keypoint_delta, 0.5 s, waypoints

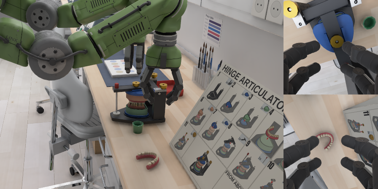R 66 365 806, -1 100 0, 100 1 -8, 31, tips 18 -24 146, 18 23 147, -18 23 147, -18 -23 147. L -11 362 1036, 0 100 0, -11 0 -99, 30, tips 18 23 147, 18 -23 147, -18 -23 147, -18 23 147. Base. Camera 1396, 2 41 91, 100 -4 0

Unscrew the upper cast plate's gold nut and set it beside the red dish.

R499499500500501500500501500t500500500i500500500m500500500r500500500 L488533490500500505500500496t500500500i500500500m500500500r500500500
